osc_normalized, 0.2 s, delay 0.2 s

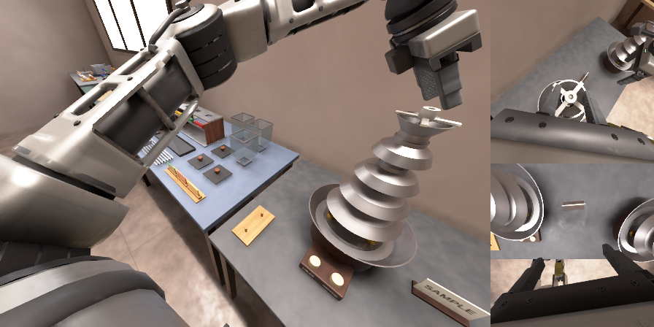R 387 -309 362, 0 0 -100, 0 -100 0, 110. L 542 -88 493, 19 -62 -77, -96 -29 0, 42. Base. Head 31 38. Camera 114 45 574, 67 41 -61, 52 -85 0

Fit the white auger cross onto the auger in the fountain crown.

[0.000, 0.000, 0.000, 0.000, 0.000, 0.000, -1.00, -0.055, 0.184, 0.081, 0.000, 0.000, 0.000, 0.24, 0.000, 0.000, 0.000, 0.000, 0.000]
